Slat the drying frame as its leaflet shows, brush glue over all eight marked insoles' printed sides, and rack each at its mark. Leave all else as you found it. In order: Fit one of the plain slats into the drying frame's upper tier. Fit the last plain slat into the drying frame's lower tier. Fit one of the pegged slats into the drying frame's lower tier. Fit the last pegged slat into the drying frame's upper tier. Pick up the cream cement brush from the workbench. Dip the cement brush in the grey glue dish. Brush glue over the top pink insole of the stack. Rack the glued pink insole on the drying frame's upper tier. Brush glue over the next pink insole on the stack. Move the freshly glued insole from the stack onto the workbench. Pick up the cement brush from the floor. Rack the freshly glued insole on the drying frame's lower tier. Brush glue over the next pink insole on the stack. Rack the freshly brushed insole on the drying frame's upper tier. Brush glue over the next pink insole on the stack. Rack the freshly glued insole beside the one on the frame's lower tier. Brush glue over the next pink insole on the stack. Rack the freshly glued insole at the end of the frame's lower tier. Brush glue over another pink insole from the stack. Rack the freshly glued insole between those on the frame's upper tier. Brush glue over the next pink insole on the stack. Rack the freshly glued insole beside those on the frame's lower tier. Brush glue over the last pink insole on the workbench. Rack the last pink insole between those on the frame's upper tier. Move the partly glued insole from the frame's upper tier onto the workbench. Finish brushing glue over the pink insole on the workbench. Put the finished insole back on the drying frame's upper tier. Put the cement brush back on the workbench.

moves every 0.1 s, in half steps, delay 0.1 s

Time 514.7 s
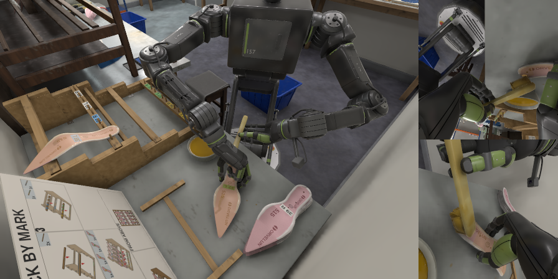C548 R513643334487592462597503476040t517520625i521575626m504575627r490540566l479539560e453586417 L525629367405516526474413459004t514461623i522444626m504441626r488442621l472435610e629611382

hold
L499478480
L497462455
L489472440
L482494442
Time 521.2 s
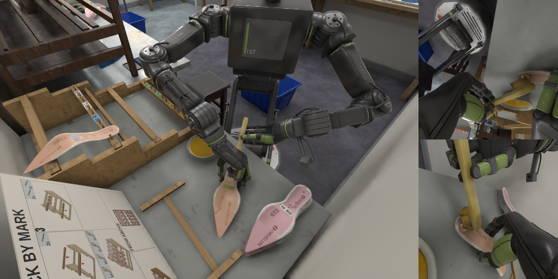C548 R513643334487592462597503476040t517520625i521575626m504575627r490540566l479539560e453586417 L527628367403516516478414455004t514461623i522444626m504441626r488442621l472435610e634611384

L493492478
L480482438
L475476422
L484492457
L499514504
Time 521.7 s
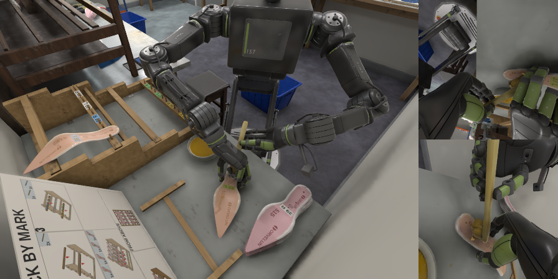C548 R513643334488592462597503476040t517520625i521575626m504575627r490540566l479539560e453585417 L523626355403516517477414454004t514461623i522443627m504441626r488443620l472435610e626607379

L514518539
L519510554
L518504558
L513498552
L505496518
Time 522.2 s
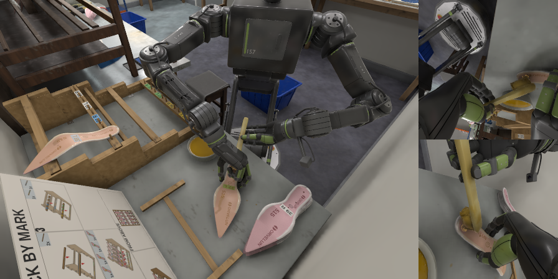C548 R513643334487592462597503476040t517520625i521575626m504575627r490540566l479539560e453586417 L527628367403516516478414455004t513461623i522444626m504441626r488442621l472435610e634611384

L493492478
L480482440
L475476422
L486494456
L500514503
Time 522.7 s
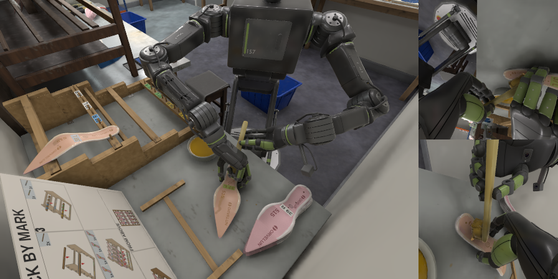C548 R513643334488592462597503476040t517520625i521575626m504575627r490540566l479539560e453585417 L524626355403516517478414454004t514461623i522443627m504441626r488443620l472435610e626607379

L513518540
L518510555
L518502558
L516498554
L509494532
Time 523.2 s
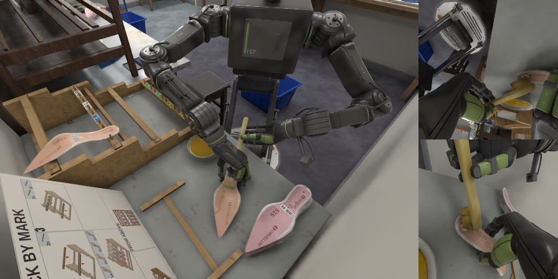C548 R513643334487592462597503476040t517520625i521575626m504575627r490540566l479539560e453586417 L527628367403516516478414455004t513461623i522444626m504441626r488442621l472435610e635611384

L504490514
L503474508
L508458515
L513454525
L515460529
